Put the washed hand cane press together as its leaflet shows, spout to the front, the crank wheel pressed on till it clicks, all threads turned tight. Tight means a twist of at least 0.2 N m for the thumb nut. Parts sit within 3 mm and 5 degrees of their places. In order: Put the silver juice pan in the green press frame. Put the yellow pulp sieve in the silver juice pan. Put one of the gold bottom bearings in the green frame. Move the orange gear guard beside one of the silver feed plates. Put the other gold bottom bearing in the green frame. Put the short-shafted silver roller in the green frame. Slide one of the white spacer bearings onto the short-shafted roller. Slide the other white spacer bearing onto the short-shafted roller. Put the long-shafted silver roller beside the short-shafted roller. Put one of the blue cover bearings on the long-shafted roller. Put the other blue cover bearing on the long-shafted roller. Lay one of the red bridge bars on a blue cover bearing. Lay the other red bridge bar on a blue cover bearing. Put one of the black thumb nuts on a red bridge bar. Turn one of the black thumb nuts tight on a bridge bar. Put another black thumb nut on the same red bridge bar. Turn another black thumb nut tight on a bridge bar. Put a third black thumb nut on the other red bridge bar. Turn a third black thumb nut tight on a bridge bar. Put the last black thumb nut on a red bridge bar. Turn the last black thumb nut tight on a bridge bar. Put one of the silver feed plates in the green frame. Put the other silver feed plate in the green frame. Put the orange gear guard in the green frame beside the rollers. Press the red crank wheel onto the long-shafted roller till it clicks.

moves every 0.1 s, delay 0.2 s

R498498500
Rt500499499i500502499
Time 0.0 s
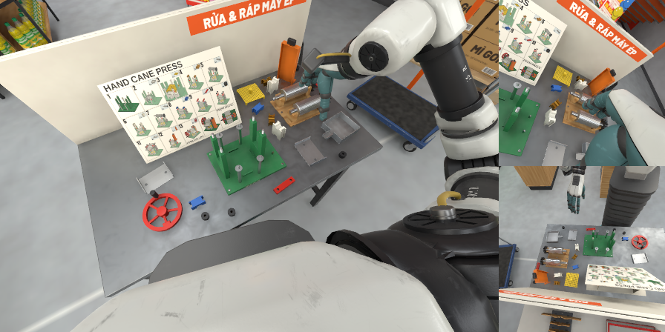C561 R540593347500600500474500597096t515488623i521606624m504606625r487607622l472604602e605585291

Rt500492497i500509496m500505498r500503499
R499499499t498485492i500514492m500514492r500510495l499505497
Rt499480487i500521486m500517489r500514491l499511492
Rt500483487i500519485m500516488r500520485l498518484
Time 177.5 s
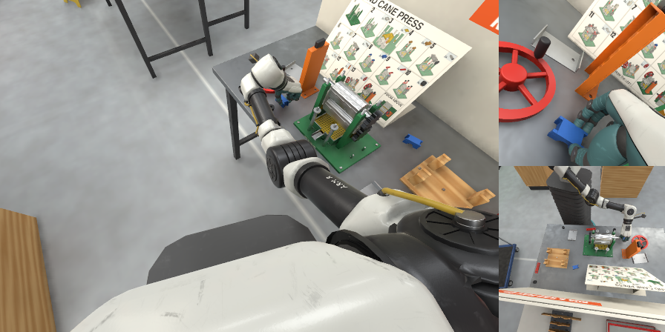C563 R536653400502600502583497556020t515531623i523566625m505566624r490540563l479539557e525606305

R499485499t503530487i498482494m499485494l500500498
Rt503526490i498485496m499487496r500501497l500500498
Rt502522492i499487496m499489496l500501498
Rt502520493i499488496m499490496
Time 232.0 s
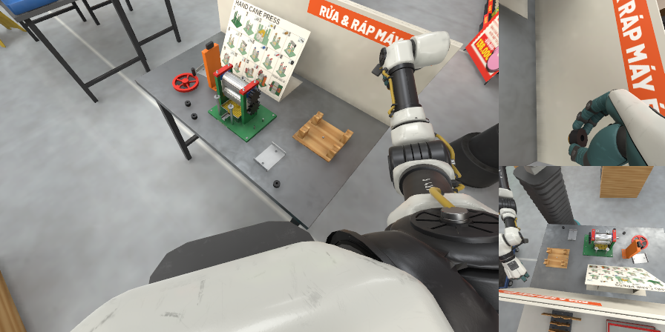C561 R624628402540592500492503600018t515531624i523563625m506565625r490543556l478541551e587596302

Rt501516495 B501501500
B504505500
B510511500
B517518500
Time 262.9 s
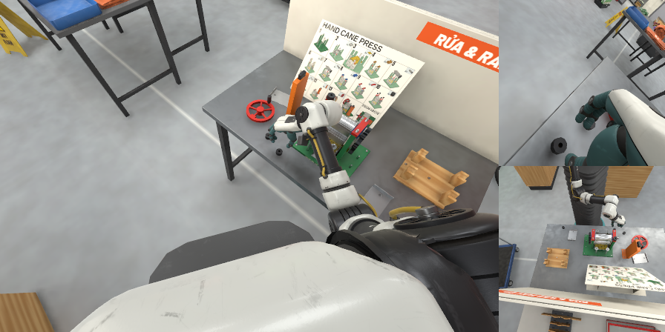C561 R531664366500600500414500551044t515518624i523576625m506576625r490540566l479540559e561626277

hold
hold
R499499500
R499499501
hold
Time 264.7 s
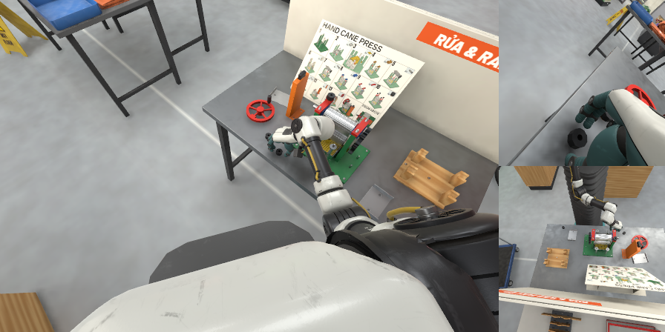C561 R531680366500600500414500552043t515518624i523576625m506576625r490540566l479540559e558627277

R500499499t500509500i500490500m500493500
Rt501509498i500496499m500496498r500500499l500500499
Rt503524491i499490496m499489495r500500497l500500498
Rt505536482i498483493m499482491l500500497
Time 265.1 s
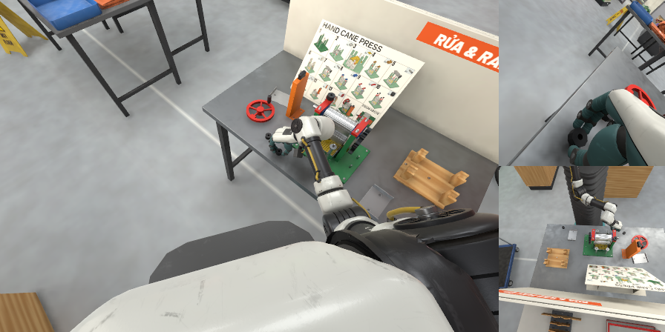C561 R531680366500600500414500552022t515529624i524565625m506565625r490540566l479540559e558627277

Rt504535483i497482493r500500497
R499497500t504534484i497479493m500481492r500500497l501500498
R499491500l501501498
R499484499t503533484r500500497l501501498
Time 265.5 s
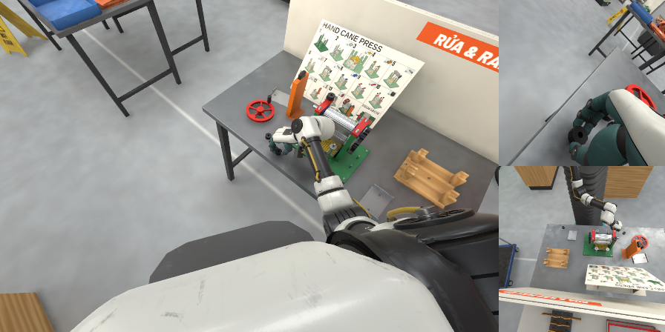C561 R531680366500600500414500552017t516533623i524566625m506564624r490540562l479540556e558627277

R499479499t503527488i497484494m498485493l500500498
R499478499t502520493i497489497m498489496r499500497l500500498
R499485499t502517494i497490497m498490496l500500498
Rt502515495i498491497m499492496r500501498l500501498
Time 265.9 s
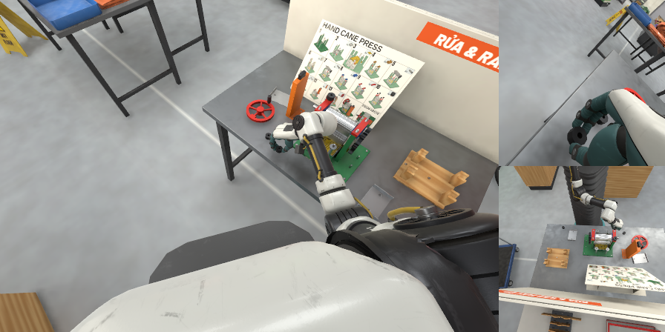C561 R531673366500600500414500552017t515532623i525564625m507564625r491540559l479540554e559626276

Rt501514496m500492497
Ri499491497m500493497l500501499
R500496500t501519494i498490497m500492497r499501499l500501499
R501485501500499500500t502521493m499491497
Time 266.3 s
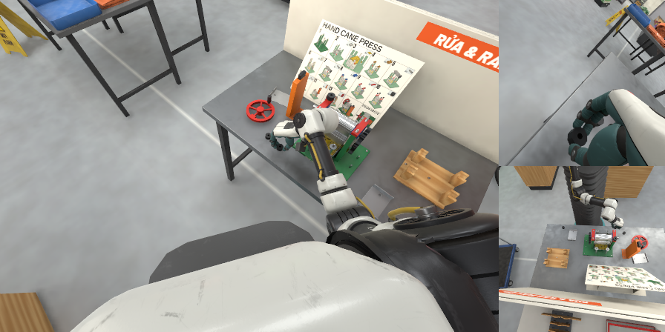C561 R531671365500600500414500552018t515530624i524564625m506563624r490541557l479541552e560626277

R503472502500498500500t502522492i498489497m499490496r499501499
R509459504500496500500r500502499
R515452507500494500500
R521449511500492501500t502522492i499487496m500489496
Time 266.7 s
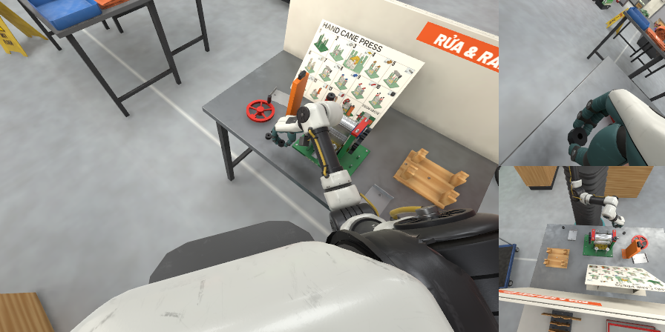C561 R532663366500600500413500550018t515531624i523565625m505563625r490542556l478542551e562625278

R525450513499490501500t502525490i498485495m500488495
R529451515499488501500t502527489i498484494m500486494
R531453517500487501500t503528488
R534457518500487501500t503527489i498484495
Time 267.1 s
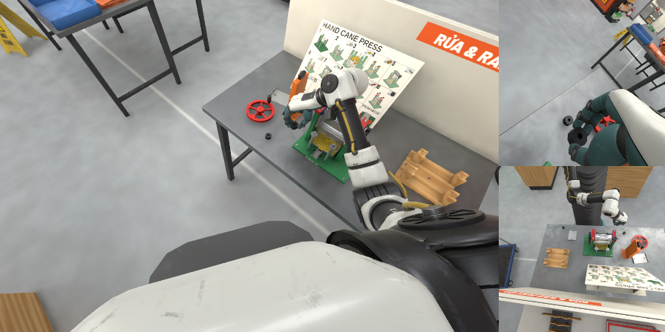C561 R542642372499600500407499538017t515531624i524564625m505563625r490543556l478542551e574616288

R534462518499487500500i498485495
R530474516499488500500t502526490m500488495
R522488512500491501500t502524491i498486496
R512505505500495500500t502523492i498487496m500489496
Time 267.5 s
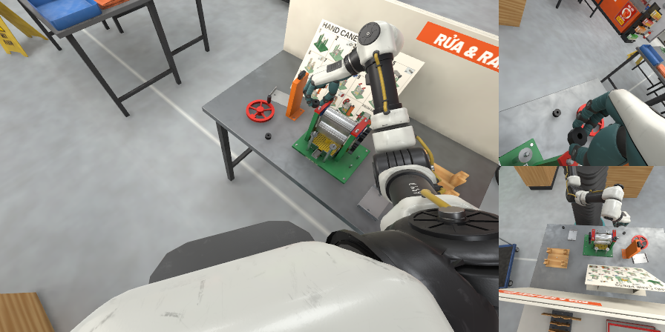C561 R557625380498600499402498519017t515531624i524564625m506563625r490543556l478542551e581602302

R503515500t502519494i498489497m500491497
R500511498t501513496i498492497m500494497
R499502498t501512497m500494498
Rt501512497i499493498m500495498
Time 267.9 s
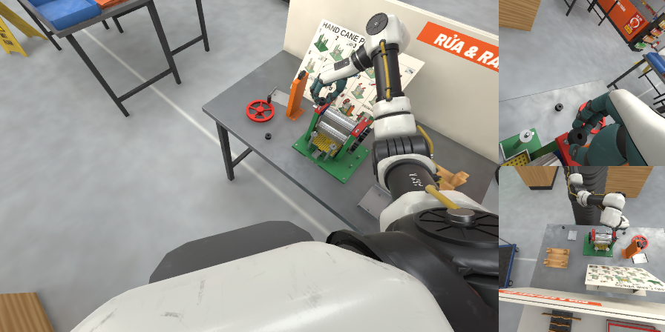C561 R562628382498600498401498512018t515531624i524564625m506563625r490543556l478542551e579597307

R499498499t501514496m500494498
Rt502516495i499492498
R499500498501500499500
R498502497502500498500
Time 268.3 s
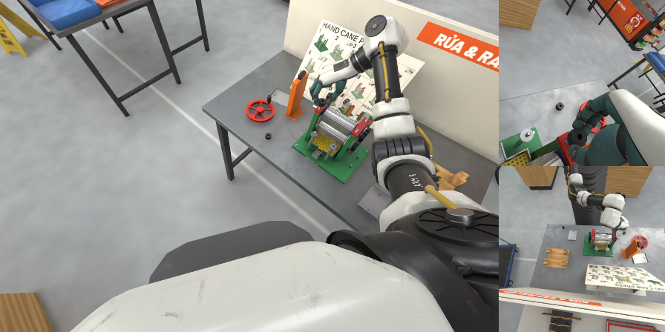C561 R562628382498600499401498512018t515530624i524564625m506563625r490543556l478542551e579598306

R498503498502500498500m500493497
R499503498
R499503498
R499502499500503500500
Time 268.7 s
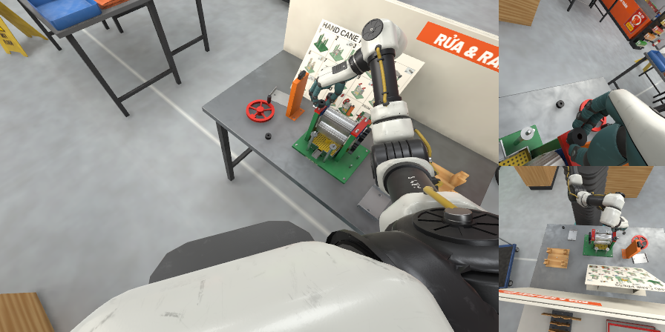C561 R562630382500600501401500512018t515530624i524564625m506563625r490543556l478542551e579599305

R499501499500521500500
R499500499500540500500t502518494i498490497m500493497
R499500498500548500500t502521493i498489497m500492497
R499500498500549500500t502524491i498488496m499490496
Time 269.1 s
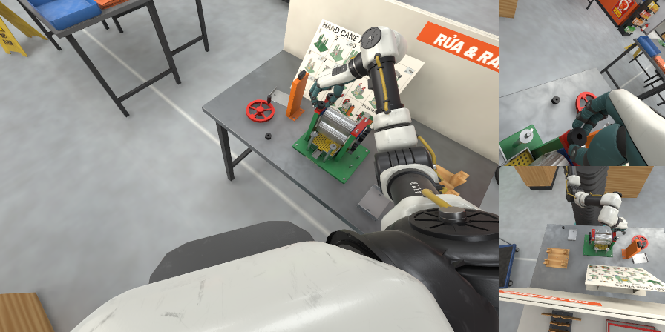C561 R562631382501600500406500533018t515530624i524564625m506563625r490543556l478542551e582601302

R498500499500550501500
R498500499501552501500
R498500499501553500500
R498499499500551500500
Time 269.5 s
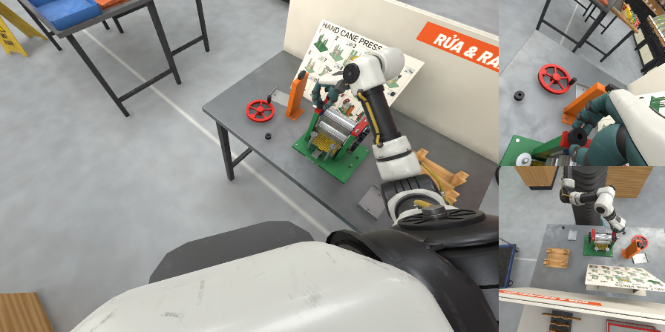C561 R562631382500600500453500588017t514531624i524564625m506563625r490543556l478542551e587608289

R498499499500535500500
R498499499500514499500t504522492m500490496
R499499499
Rt505521493i498489496
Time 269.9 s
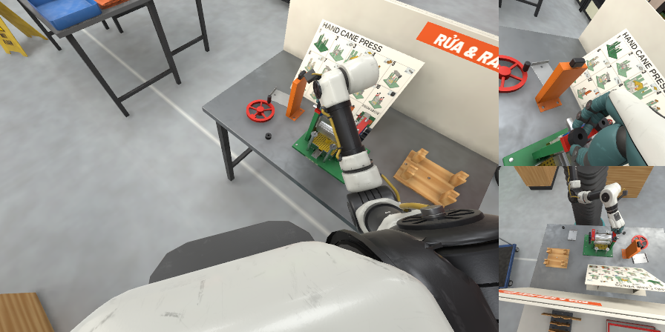C561 R562631382499600501511499599017t513531624i524564625m506563625r490543556l478542551e571619286

Rt504518494i498490497m500492497
Rt501507498i499496499m500497499
Rt499499500i500501500m500501500
Rt499497500i500503500m500503500
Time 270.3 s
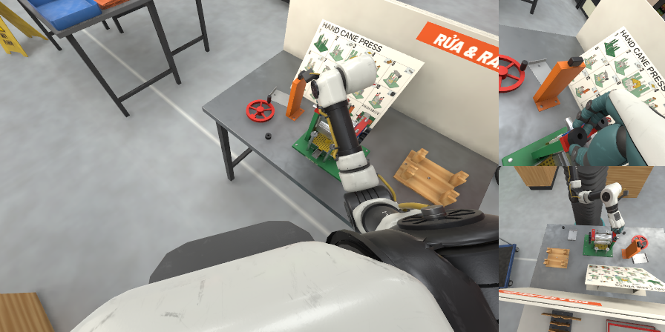C561 R562631382500600501512499599018t514531624i524564625m506563625r490543556l478542551e569619287

Rt500496500i500504500m500505500
Rt500493500i500506500m500507500r500498504l500498502
Rt501494500i500504500r500499504l500499503
Rt501497500m500503500r500498507l501498506
Rr500500504l500500504
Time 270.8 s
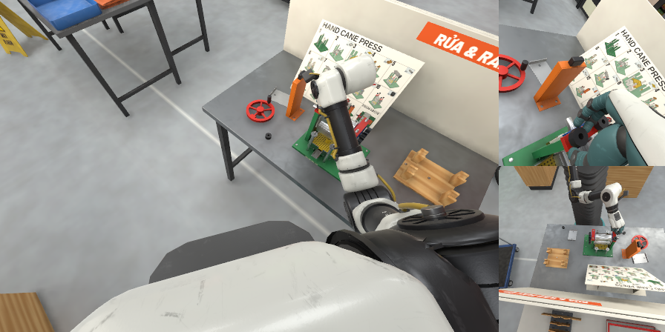C561 R561631382500600500512500599030t514525624i524570625m506570625r490542557l478541552e569619286

R504496495m500499500r500500504l500499502
R509493490r500500502l500500502
R511494488r500500502
R510496487
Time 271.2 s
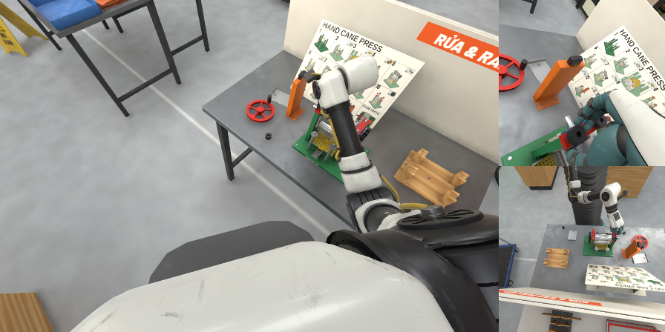C561 R563631380500600500512500599033t515523624i524571625m506571625r490541563l478540557e571619286

R505498486i499494499r500499501l501500501
R500498484i499492499r500499501
R493498485i499490499l500500501
R487498488i500489499r500500501l500499501
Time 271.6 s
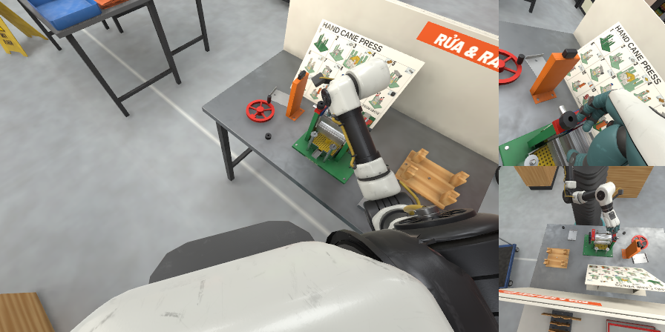C561 R566630375500600501512499599036t515523624i524578626m506570625r490541565l479540558e579617281

R482498493i501490498r500500501
R480499498i501496499
R483499502i501502500
R485499503i500505501
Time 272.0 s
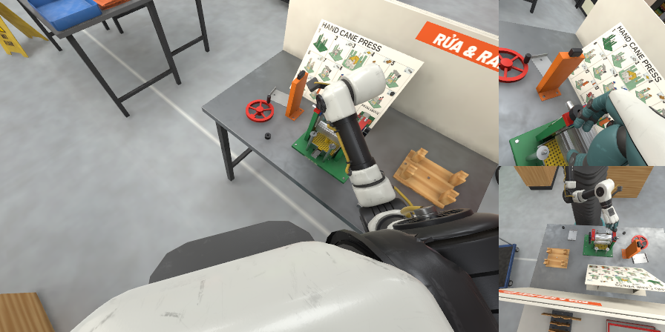C561 R562630372500600501512499599030t515523624i523566624m506570625r490540566l479539559e577619279

R486501506m501503501
R489501509i500503501m501504502
R493500512m501506502
R498501515m501508502
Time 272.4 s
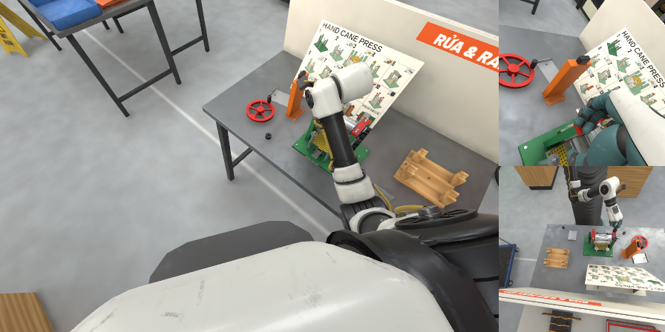C561 R556629374500600501512499599030t515523624i523570625m506566623r490540566l479539560e568622282

R504501514m501510503
R511500511m501512504
R516501506m500513505
R518502501
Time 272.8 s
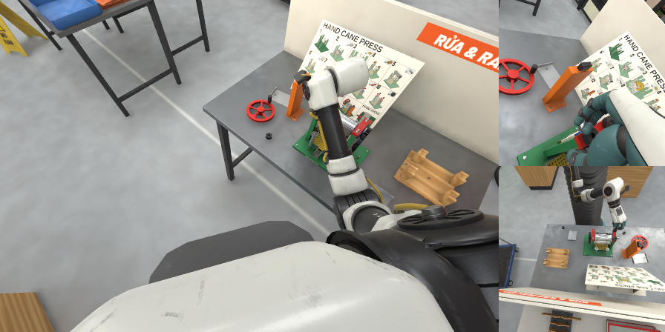C561 R556629379499600501511499599031t515523624i524571626m507566623r490540566l479539560e565621286

R517500497m498502501
R514497496m499496499
R511498493m499494498
R509498489i499496499m500494498
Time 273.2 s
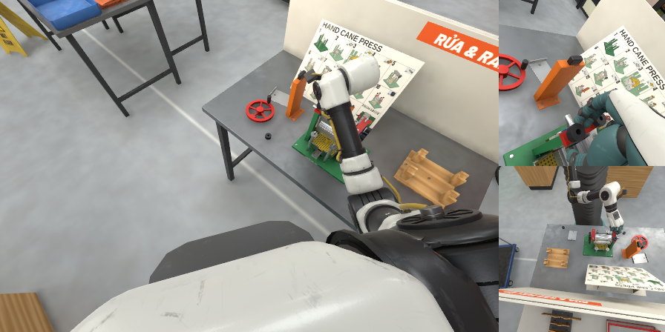C561 R563630379500600500512500599037t515523624i524574626m506577628r490540566l479539560e571619285

R505498485i499494499
R501499484i499491498
R494499485i499489498
R487498487i500488498
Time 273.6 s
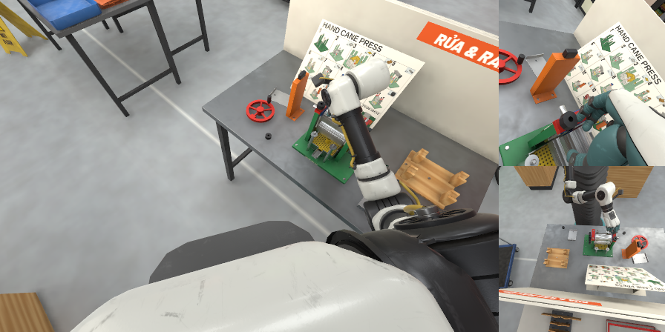C561 R566630375500600501512499599037t515523624i524578626m506571626r490540566l479539560e579617281

R482498492i501491499
R481498498
R483499502i501503501
R485500504i500505501
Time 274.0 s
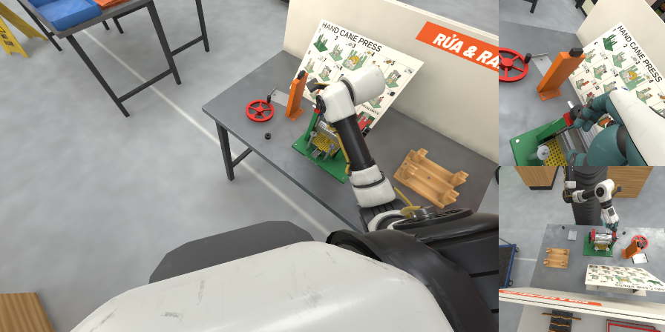C561 R562630372500600501512499599030t515523624i523566624m506571626r490540566l479539560e577620279

R487501506i500505501
R488501509m501505501
R492500512m501507502
R498500515m501508502
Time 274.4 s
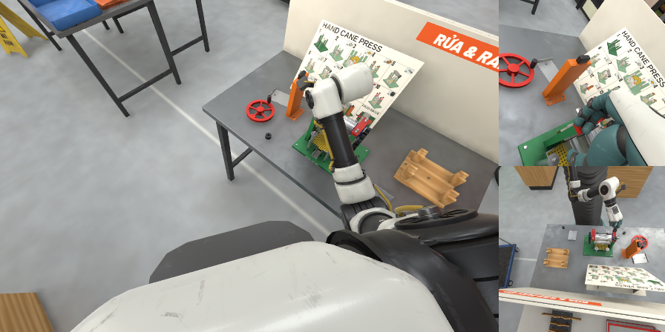C561 R556630374500600501512499599030t515523624i524570625m506566624r490540566l479539560e568622282

R505501514m500509503
R511501511m500511503
R516501506
R518501501m499507502
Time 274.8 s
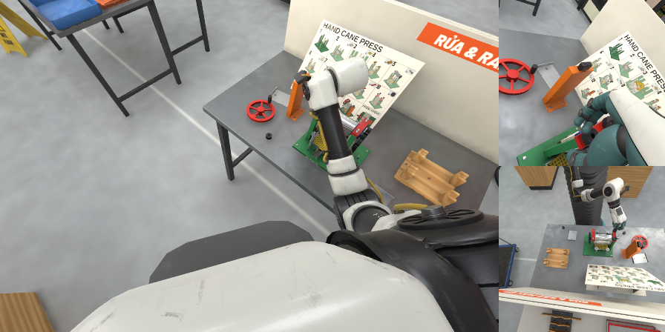C561 R556630379499600501511499599031t515523624i524570625m507568624r490540566l479539560e565621286

R516499497m499501500
R513497495m500496499
R511498492m500494499
R509498489m500495499
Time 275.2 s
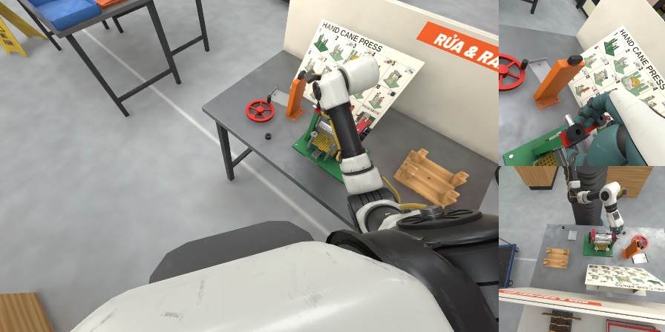C561 R563630379500600500512500599037t515523624i524573626m506577626r490540566l479539560e571619285

R505498486i499494499
R500499484i499491499
R494499485i499489499
R488498487i500487498
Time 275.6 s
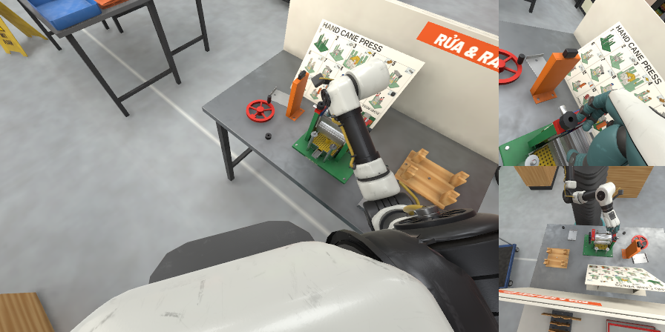C561 R566630375500600501512499599037t515523624i523578626m506571625r490540566l479539560e579617281

R482498492
R480498498
R483499502i501503500
R485499503i501505501
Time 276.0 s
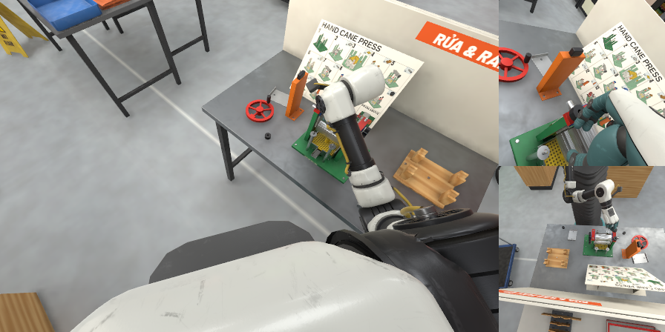C561 R561630372500600501512499599030t515523624i523566624m506571625r490540566l479539560e577620279

R486500506
R488501510m501504502
R493501512m501506502
R498501514
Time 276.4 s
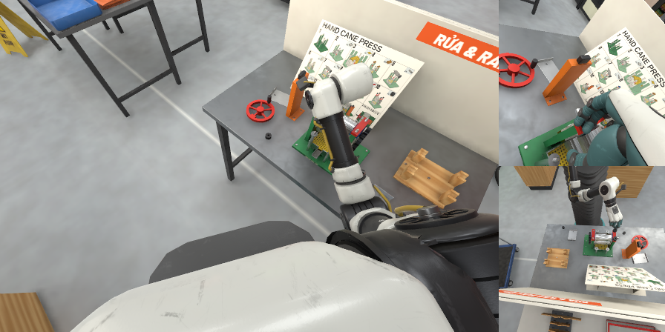C561 R556630374500600501512499599030t515523624i524570625m506566624r490540566l479539560e568622281

R505501513m500509503
R511500511m500510503
R516500506m499511503
R518501501m499508502
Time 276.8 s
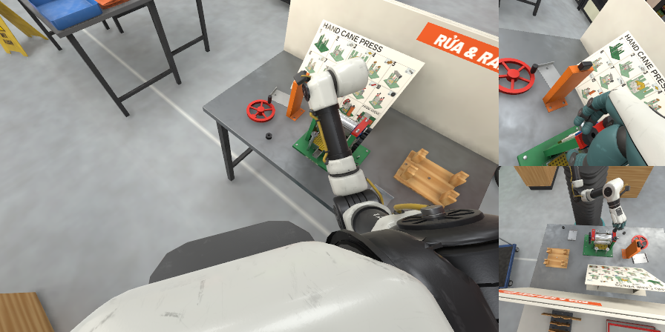C561 R556630379499600501511499599030t515523624i524570625m507567624r490540566l479539560e565622286

R512500498m499502501
Rm500497499
Rm500494499
hold
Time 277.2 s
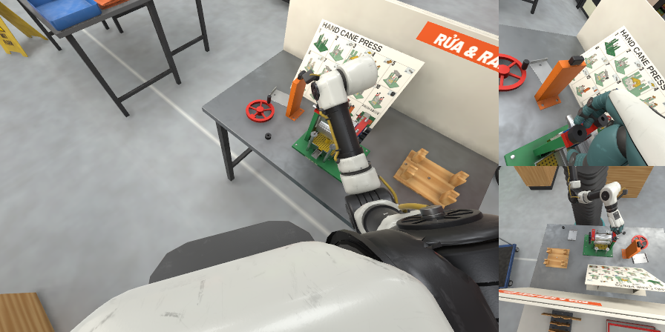C561 R561631380500600500512500599036t515523624i524572625m506577627r490540566l479539560e570619285

R500498499i499498500m500496499
R505498498m500496499
R510498496i499498500m500496499
R512498492m500496499
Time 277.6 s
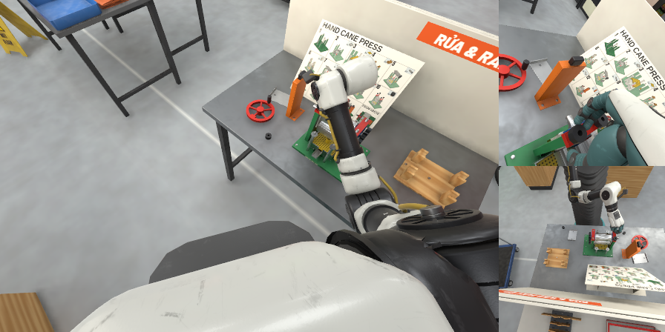C561 R561630380500600500512500599035t515523624i524572626m506573626r490540566l479539560e570619285

R511499489i499495499m500499499
R507499485m500501500
R501499483i499490498
R493498485i499489498
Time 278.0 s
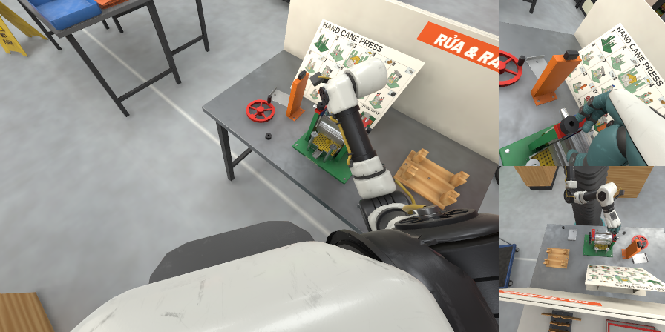C561 R566630377500600501512499599035t515523624i524577626m506569625r490540566l479539560e578618282

R487498488i500489498
R482498493i501493499
R481498498i501499500
R484499502i501504501
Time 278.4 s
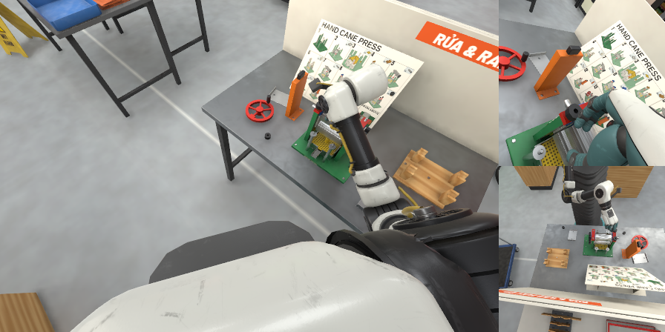C561 R563630372500600501512499599030t515523624i523566624m506571625r490540566l479539560e579619279

R486500503i501505501
R487500506
R488500509m501504501
R492501512m501506502
